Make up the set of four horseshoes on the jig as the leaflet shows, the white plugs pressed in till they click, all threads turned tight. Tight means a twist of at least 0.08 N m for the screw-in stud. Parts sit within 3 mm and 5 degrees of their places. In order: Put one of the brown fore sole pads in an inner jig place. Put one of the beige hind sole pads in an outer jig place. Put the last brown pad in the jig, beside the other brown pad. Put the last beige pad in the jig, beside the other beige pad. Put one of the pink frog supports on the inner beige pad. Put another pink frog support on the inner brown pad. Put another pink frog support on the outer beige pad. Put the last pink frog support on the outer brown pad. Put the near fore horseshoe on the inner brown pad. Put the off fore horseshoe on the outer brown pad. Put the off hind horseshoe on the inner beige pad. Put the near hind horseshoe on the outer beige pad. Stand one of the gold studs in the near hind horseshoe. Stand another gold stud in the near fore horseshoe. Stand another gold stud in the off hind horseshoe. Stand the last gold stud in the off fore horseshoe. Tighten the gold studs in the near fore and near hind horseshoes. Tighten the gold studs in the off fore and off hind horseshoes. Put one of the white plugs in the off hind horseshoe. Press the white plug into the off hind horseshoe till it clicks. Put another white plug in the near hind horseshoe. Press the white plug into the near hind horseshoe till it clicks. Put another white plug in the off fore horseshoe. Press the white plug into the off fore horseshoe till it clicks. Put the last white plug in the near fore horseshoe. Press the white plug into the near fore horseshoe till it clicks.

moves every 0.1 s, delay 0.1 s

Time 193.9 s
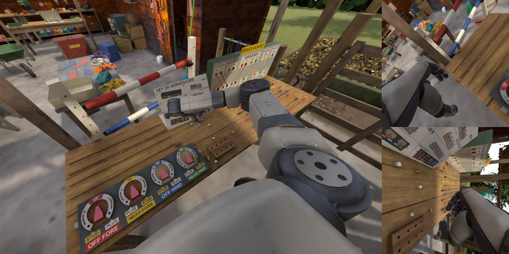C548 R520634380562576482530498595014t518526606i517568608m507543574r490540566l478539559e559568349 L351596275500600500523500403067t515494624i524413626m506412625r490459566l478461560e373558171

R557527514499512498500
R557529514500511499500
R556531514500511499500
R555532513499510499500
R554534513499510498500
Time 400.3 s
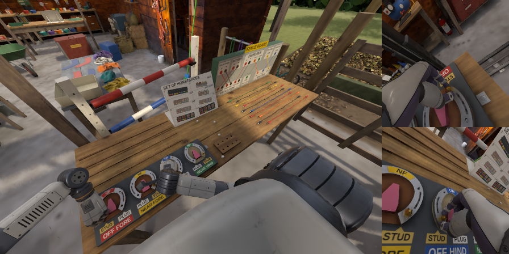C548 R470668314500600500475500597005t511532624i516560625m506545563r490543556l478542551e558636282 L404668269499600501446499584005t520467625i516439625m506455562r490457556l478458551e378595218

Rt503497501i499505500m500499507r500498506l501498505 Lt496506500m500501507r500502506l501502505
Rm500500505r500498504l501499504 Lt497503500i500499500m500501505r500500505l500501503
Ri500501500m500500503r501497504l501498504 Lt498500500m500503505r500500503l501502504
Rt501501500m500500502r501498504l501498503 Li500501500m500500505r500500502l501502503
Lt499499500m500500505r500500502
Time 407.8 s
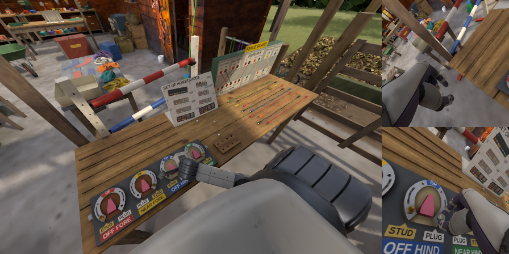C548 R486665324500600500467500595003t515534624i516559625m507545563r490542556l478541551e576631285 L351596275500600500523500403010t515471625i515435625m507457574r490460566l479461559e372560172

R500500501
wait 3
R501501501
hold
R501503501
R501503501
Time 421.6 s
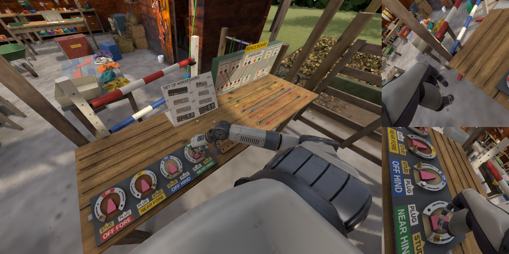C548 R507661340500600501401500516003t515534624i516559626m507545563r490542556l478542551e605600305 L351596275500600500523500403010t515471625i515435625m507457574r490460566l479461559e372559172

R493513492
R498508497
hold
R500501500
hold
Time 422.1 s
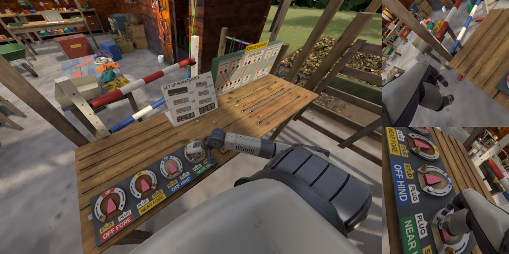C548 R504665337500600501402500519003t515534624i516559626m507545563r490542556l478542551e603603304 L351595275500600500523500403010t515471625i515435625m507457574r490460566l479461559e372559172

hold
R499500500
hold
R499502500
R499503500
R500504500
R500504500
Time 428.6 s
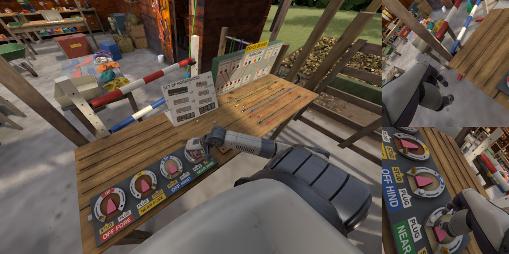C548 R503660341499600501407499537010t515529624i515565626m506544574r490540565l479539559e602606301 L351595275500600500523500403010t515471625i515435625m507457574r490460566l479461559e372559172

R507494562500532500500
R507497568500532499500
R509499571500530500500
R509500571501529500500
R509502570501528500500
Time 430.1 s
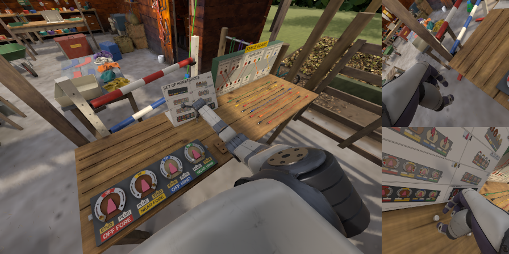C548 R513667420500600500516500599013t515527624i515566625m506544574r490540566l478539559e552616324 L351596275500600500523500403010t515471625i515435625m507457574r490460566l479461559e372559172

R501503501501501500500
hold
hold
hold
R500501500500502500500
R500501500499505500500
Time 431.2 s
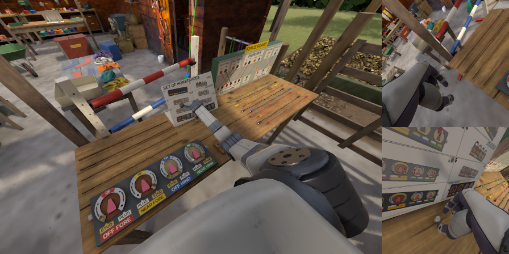C548 R513669421500600500532500595013t515527624i515566625m506544574r490540566l478539559e546616325 L351596275500600500523500403010t515471625i515435625m507457574r490460566l479461559e372559172

R499511500500508500500
R500512500
R500511500500502500500t500506500i500496500
R500507500
Rt500506500i500496500
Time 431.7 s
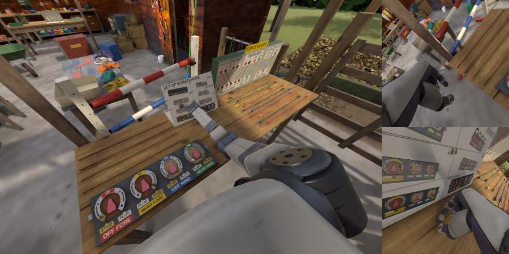C548 R513674421500600500544500590012t515528624i515565625m506544574r490540566l478539559e541615325 L351596275500600500523500403010t515471625i515435625m507457574r490460566l479461559e372559172

Rt500505500i500496500
Rt500504500i500496500
Rt500505500i501496500
Rt500503499i500497499
Rt500507497i501493497m500500497r500500497l501500498
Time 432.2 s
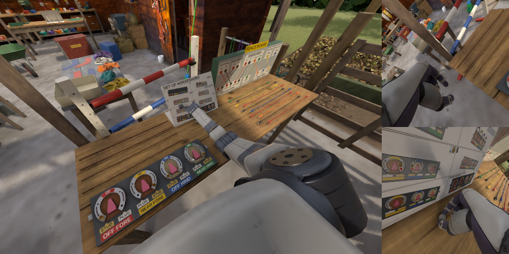C548 R513675421500600500544500590003t515534625i516561626m506544574r490540566l478539559e541615325 L351596275500600500523500403010t515471625i515435625m507457574r490460566l479461559e372559172

R501500500t501508497i501492497
R501494500t501510497i502491497m500500497l501501497
R500487499500499500500i501492498m500500497r500500497
R496482495500495500500m500500497l500500498
R492481488500490500500t501509498m500500497r500500497l500500498
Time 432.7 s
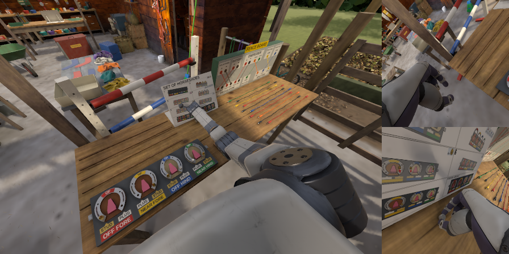C548 R513673421500600500543500590002t515535624i516560625m506544571r491540562l479540557e542615325 L351596275500600500523500403010t515471625i515435625m507457574r490460566l479461559e372559172

R483482473499483500500
R474482460500478500500m500500497r499500497l500501498
R467485449500477500500e524518475
R464487445500479500500i502491497m500500497r500501497l500501498e519515476
R463491443499482500500e513513478
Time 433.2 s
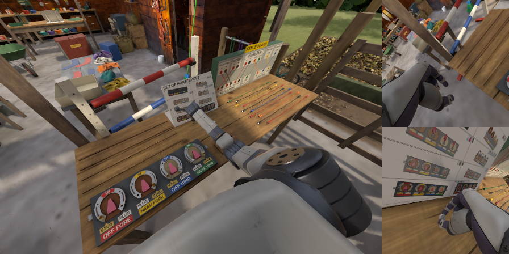C548 R502663404500600500514500599002t515535625i515561625m506544566r490540558l478541553e553623315 L351595275500600500523500403010t515471625i515435625m507457574r490460566l479461559e372559172

R461493442499483500500m500500497l500501498
R461495442499484500500
R462495443499485500500m500501498r499501499
R462496442499485500500
R462496442500485500500
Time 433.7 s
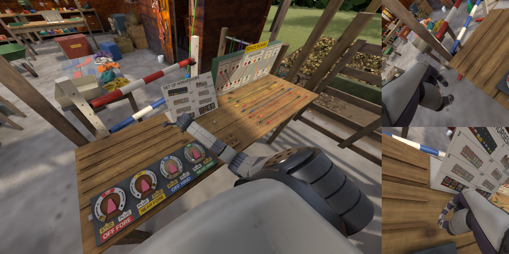C548 R486660379501600500489500599002t515535625i516560625m506544563r490541556l478542551e555628306 L351596275500600500523500403010t515471625i515435625m507457574r490460566l479461559e372559172

R462498442500486501500e493509484
R462498443500487501500e491508486
R462499442499487500500
R462499443499486500500
R462500443499486500500
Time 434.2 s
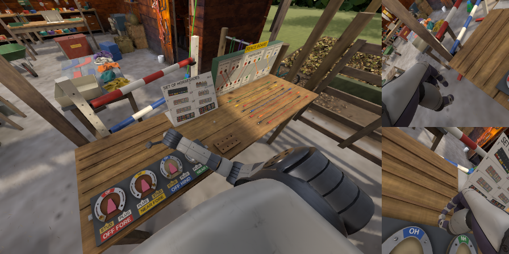C548 R467659351500600500466500594002t515535625i516560625m506545563r490542556l478542551e551632298 L351595275500600500523500403010t515471625i515435625m507457574r490460566l479461559e372559172

R462500443500486500500e482505488
R462501443500486500500e484500500
R462501443500486500500e484495512
R463502443499485500500e480496509
R463503443499485500500e475499497
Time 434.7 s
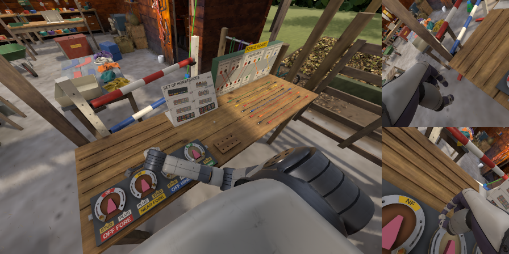C548 R447659321500600501443500582002t515535625i516560625m506545563r490542556l478542551e540633297 L351595275500600500523500403010t515471625i515435625m507457574r490460566l479461559e372559172

R462504442499484500500e473502488
R462504442500482500500
R464506444500481500500
R466508449499480501500
R472509458499480501500
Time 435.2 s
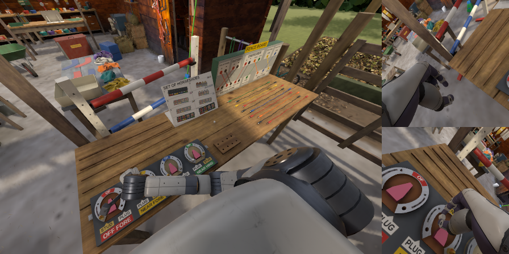C548 R430661293501600500422500563002t515535625i516560625m506545563r490542556l478542551e527634290 L351596275500600500523500403010t515471625i515435625m507457574r490460566l479461559e372559172

R479509468499482500500
R487508480500488500500
R492508488500493501500
hold
R499503498
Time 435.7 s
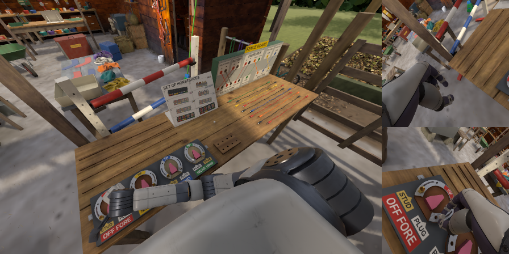C548 R422665281501600501410500544002t515535625i516560625m506545563r490542556l478542551e523633289 L351596275500600500523500403010t515471625i515435625m507457574r490460566l479461559e372559172

Rt502509497i500492498r500501500
hold
hold
hold
R500500499
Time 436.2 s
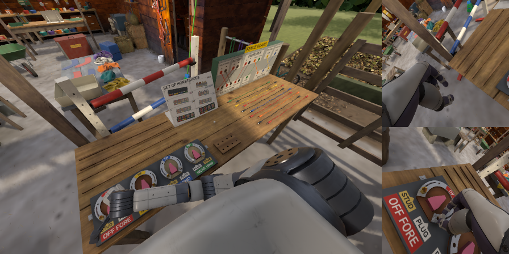C548 R421666280500600500410500544002t516536624i515561626m506545563r490543556l478542551e523633289 L351596275500600500523500403010t515471625i515435625m507457574r490460566l479461559e372559172

R500502498
R500504498
R500505499t500507498i501490497
R500505500
R500504500
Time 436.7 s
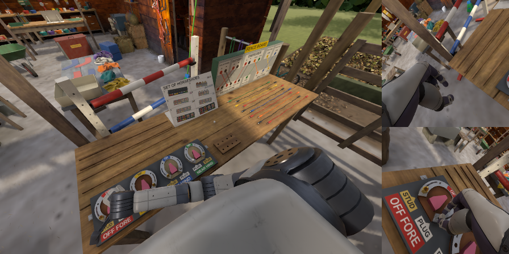C548 R421667280500600500410500544002t516536624i515561626m506545563r490543556l478542551e523633288 L351596275500600500523500403010t515471625i515435625m507457574r490460566l479461559e372559172

hold
hold
hold
Rt500504499i501495499
Rt501500500i500499500
Rt500498500i500502500
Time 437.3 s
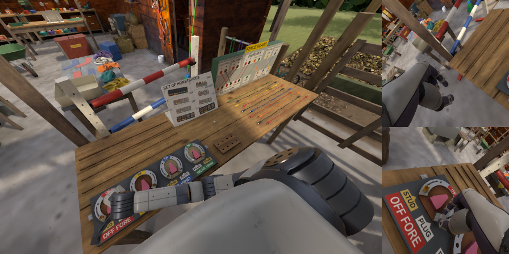C548 R421668280500600500410500544002t516535624i515561626m506545562r490543556l478542551e524633288 L351596275500600500523500403010t515471625i515435625m507457574r490460566l479461559e372559172

Rt500496500i500504500
Rt500496500i500504500
Rt500496500m500500501r500500501l500500501
Rt499497500i499500500m500499505r500499502l501498503
Rm500499504r500498506l501497504
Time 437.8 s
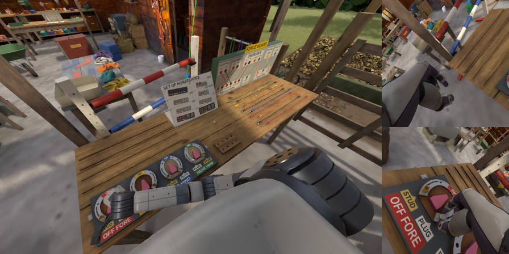C548 R421668280500600500410500544010t516530625i515566626m507545564r490542557l478541552e524633288 L351596275500600500523500403010t515471625i515435625m507457574r490460566l479461559e372559172

R500498500m500499507r500499504l500499504
R499493500m500500503l500500503e497498505
R498490501r500500502l500500503
R498491501m500500502
R499494500r500500502
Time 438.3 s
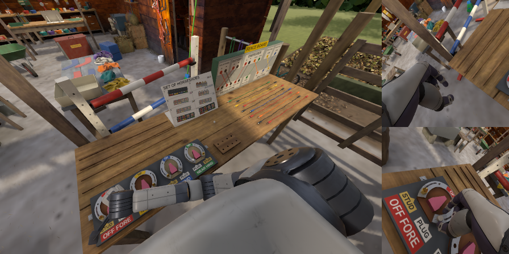C548 R421665280500600500410500544010t516529625i515565626m507544569r490541563l478539558e522633289 L351596275500600500523500403010t515471625i515435625m507457574r490460566l479461559e372559172

Rr500500502l501500502
Rm500500502r500500502
Rm500500502r500500502
Rt499505500i501493500m499500503r500499502
hold
Rt500505500i501492500
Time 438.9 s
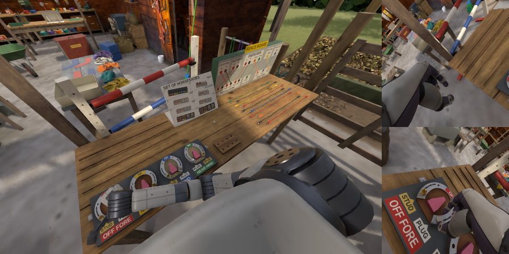C548 R421664280500600500410500544009t515530625i515564626m507543573r490541565l479539560e522632289 L351595275500600500523500403010t515471625i515435625m507457574r490460566l479461559e372559172

Rt500505500i501492500
Rt500505500i501493500
Rt500505500i501494499
Rt500505500
Rt500505500
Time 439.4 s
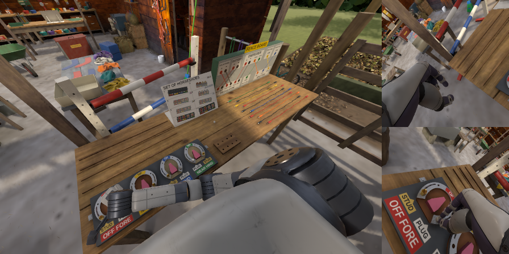C548 R421664280500600500410500544000t515538625i517552626m506543574r490540566l479539560e522632289 L351595275500600500523500403010t515471625i515435625m507457574r490460566l479461559e372559172

Rt501508498i501493498r500500499
Rt500505498i500495499m501500497r500500497l500500498
Ri500496499
Rr500501498l500500498
Rt501506498i501495498m500500498r500501498l500500498
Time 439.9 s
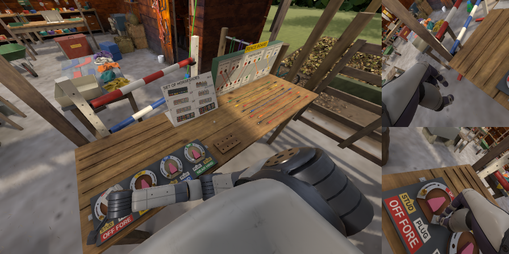C548 R421664280500600500410500544000t515540624i517551626m507544571r490540564l479539558e522633289 L351595275500600500523500403010t515471625i515435625m507457574r490460566l479461559e372559172

R500503500m500500498r500501498
R500506500m500500498l500500498
R500508500t501505499i501496499m500500498r500500499
R500508500r500500499l501501499
R500509500t501511496i502489496
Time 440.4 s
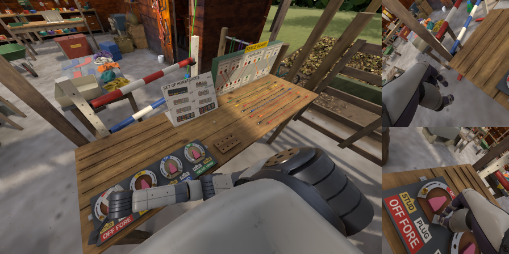C548 R420666280500600500410499544000t515540625i517551625m507544568r490541561l478540555e522633289 L351595275500600500523500403010t515471625i515435625m507457574r490460566l479461559e372559172

R501512500499500499500t503522491i504479490m500500499r500501499
R501515500t504528487i506471484m500501498r500501498l500501498
R501516500t503523490i504476488m500500497r500500497
R501516500t503517493i504482492m500501498r500501498
Rt502512496i502487495r500500499
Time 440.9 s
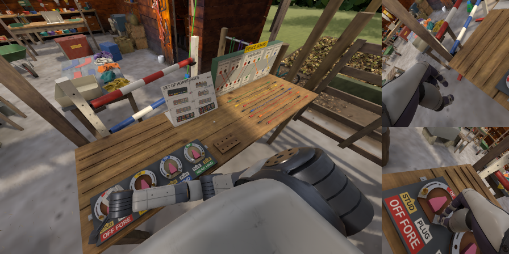C548 R419666280499600500410499544000t514541624i517550625m507544566r490542559l479541553e521633289 L351595275500600500523500403010t515471625i515435625m507457574r490460566l479461559e371559172

Rt502508498i502491497m500500502r500500501l500499501
Rm500499503r500499502l500499502
R501515501m500499503l501499502
R502504502t502505498i500495498m500500502r500500502l500500502
R504488504500501499500t502496499i499505500m500500504r500499503l501499502
R513481515500502500500t501488500i497517501m500500505r500499505l500498503
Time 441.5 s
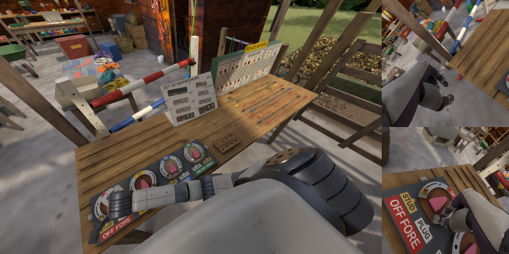C548 R420666280500600499410500544000t514541624i518550625m507544569r490541561l479540555e521633289 L351595275500600500523500403010t515471625i515435625m507457574r490460566l479461559e371559172

R525480528500503501500t501489500i498518501m500500505
R538488541500504501500l500500502e536498525
R545492549500504500500
R547495553500503500500t500498500l500501501
R547497554500502499500
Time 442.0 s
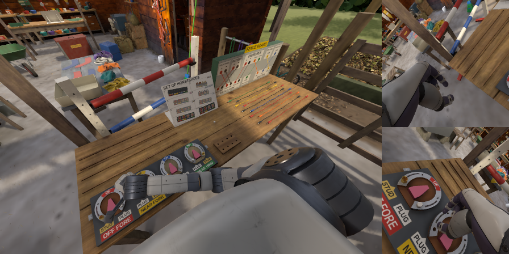C548 R435659297499600500413500549012t515528624i515567626m507544575r490540566l479539559e539632300 L351595275500600500523500403010t515471625i515435625m507457574r490460566l479461559e372559172

R548498554500503499500
R548498553
R549499553500502500500e553479523
R549499554500502500500e552474522
R548500553500503500500e549472519
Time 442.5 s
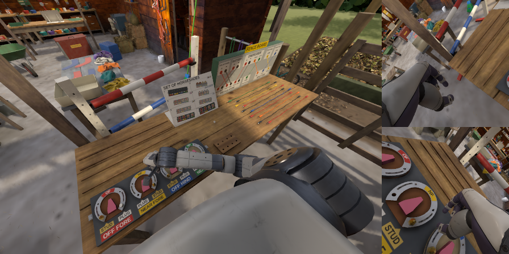C548 R457658320500600500414500551013t515527624i515567626m507544575r490540566l478539559e560626309 L351596275500600500523500403010t515471625i515435625m507457574r490460566l479461559e372559172

R548500554
R548501553500502500500
R548501554500502500500
R548501554500502500500
R548501554500502500500
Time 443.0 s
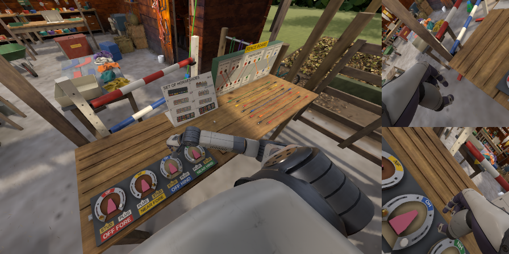C548 R480658346500600499416500555013t515527624i515567626m507544575r490540566l478539559e582611317 L351596275500600500523500403010t515471625i515435625m507457574r490460566l479461559e372559172

R548502553500503500500
R548503553
R548503554500502499500
R548503553500502499500
R548504553500503500500
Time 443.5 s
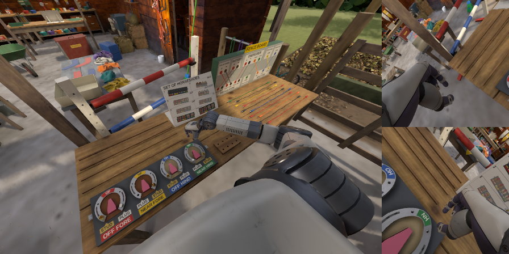C548 R503659372500600499418500558013t515527624i515567626m507544575r490540566l478539559e595596320 L351596275500600500523500403010t515471625i515435625m507457574r490460566l479461559e372559172

R548505553500503500500
R548506553500503500500
R548506554501503500500
R547508552501503500500
R545509550500503499500
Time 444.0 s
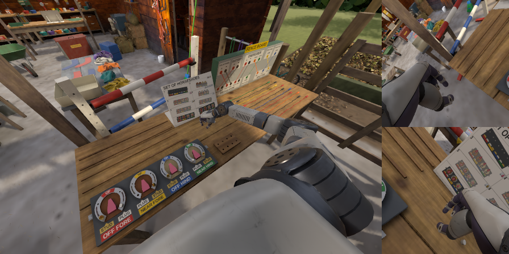C548 R527662398500600499421500562013t515527624i515567626m507544575r490540566l478539559e595592323 L351596275500600500523500403010t515471625i515435625m507457574r490460566l479461559e372559172

R539511544500503499500
R533513537500503499500
R523513525
R514512514501501499500
R507509506
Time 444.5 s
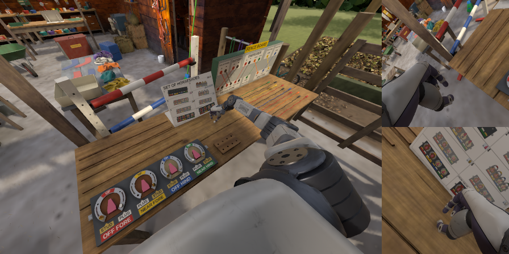C548 R544667418500600499424501565013t515527624i515567626m507544575r490540566l478539559e583596329 L351596275500600500523500403010t515471625i515435625m507457574r490460566l479461559e372559172

hold
hold
hold
R499507501500501500500
R499513501
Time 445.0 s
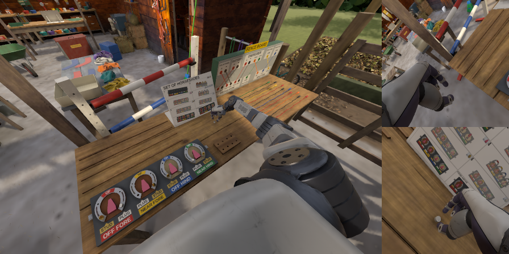C548 R546669420501600500424501565013t515527624i515567626m507544575r490540566l478539559e581597330 L351596275500600500523500403010t515471625i515435625m507457574r490460566l479461559e372559172

R499515501
R500512501t500505500i500493499
R499508500
Rt500505500
Rt500504500i501496500
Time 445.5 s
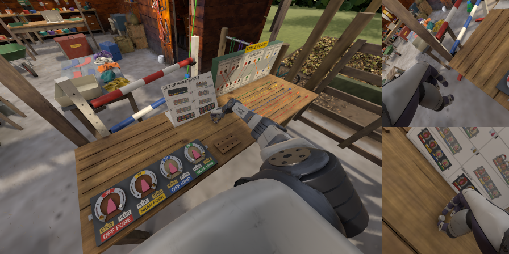C548 R546675420500600500425500566006t515531624i515561625m507544575r490540566l478539559e577599331 L351596275500600500523500403010t515471625i515435625m507457574r490460566l479461559e372559172

Rt500504500i500496500
Rt500499500i500499500
Rt500503499i500497499m500500499
Rt501508497i501493497m500500497r500500497l501500497
R501499500
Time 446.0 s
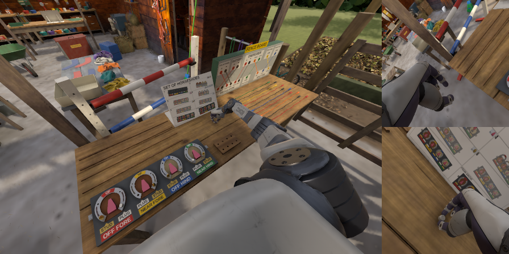C548 R546675420500600500425501566004t515532624i516559625m507544574r490540566l478539559e577599331 L351596275500600500523500403010t515471625i515435625m507457574r490460566l479461559e372559172

R501493500t501509498i501493498m500500497
R500486499m500500497r500500497l501500498
R496478495m500500497l500500498
R490473489i501492498m500500497r500500497l500500498
R479471476t500507498m500500497r499500497l500500498
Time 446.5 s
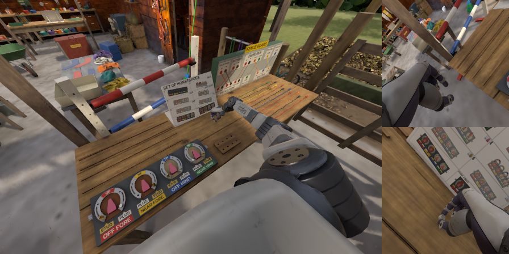C548 R545669419501600500425501566002t515534624i516559625m507544569r491540561l479539555e581597329 L351596275500600500523500403010t515471625i515435625m507457574r490460566l479461559e372559172

R468472464500500501500e538480486
R460477453m500500497r500501497l500501498
R457481449
R455485447m500500497
R454488447m500500497r499501499l500501499
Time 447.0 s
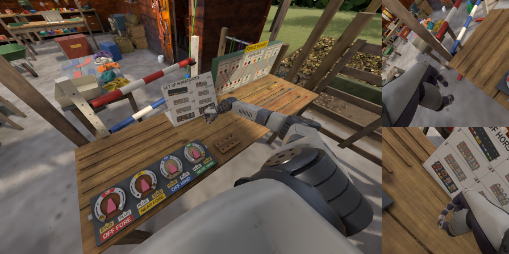C548 R529657400500600500425500566003t515534624i516559625m507544565r490541557l479540552e596589324 L351595275500600500523500403010t515471625i515435625m507457574r490460566l479461559e372559172

R454490447
R454492447
R455494446m500501499r500502499l500501499
R455495447
R455496447
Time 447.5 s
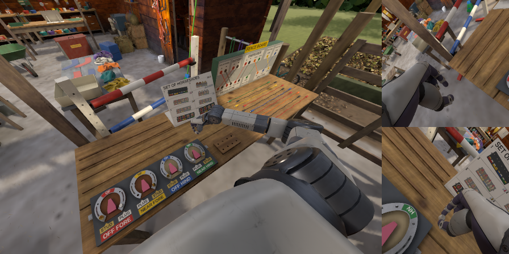C548 R507653374500600500425500566003t515534624i516559625m507545562r490542556l478542551e598590321 L351595275500600500523500403010t515471625i515435625m507457574r490460566l479461559e372559172

R455497448
R455498448
R454499447
R454500447
R454501446
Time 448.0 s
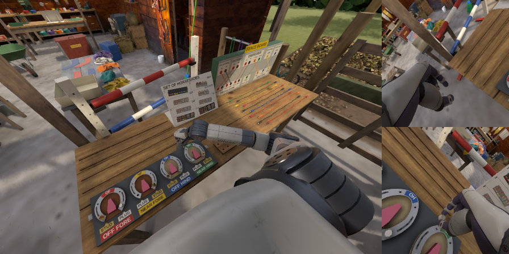C548 R485652348500600500425500566003t515534624i516559625m507545562r490543556l478542551e587605319 L351595275500600500523500403010t515471625i515435625m507457574r490460566l479461559e372559172

R455502446
R455503447
R455505447
R455506447
R455508447e449523478
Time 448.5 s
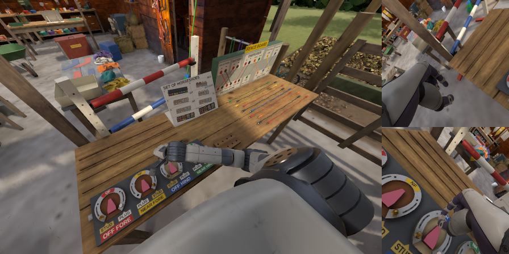C548 R463653322500600500425500566003t515534624i516559625m507545562r490543556l478542551e566623312 L351595275500600500523500403010t515471625i515435625m507457574r490460566l479461559e372559172

R456510448e450519477
R457512449e452516474
R460515452e457513472
R467517461
R475518470
